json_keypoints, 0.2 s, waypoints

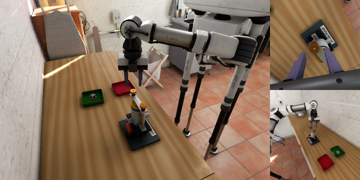R 715 -101 1176, 0 0 -100, -69 72 0, 42. Base. Camera 1114 306 1561, -57 -57 -60, -70 72 -2
{"arm": {"points": [716.0, -100.3, 1296.0, 737.0, -123.2, 1176.0, 693.8, -78.3, 1176.1]}, "base": [0.0, 0.0, 0.000]}

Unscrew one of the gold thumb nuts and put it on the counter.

{"arm": {"points": [719.1, -100.2, 1270.7, 740.1, -123.1, 1150.7, 696.9, -78.2, 1150.8]}, "base": [0.0, 0.1, 0.000]}
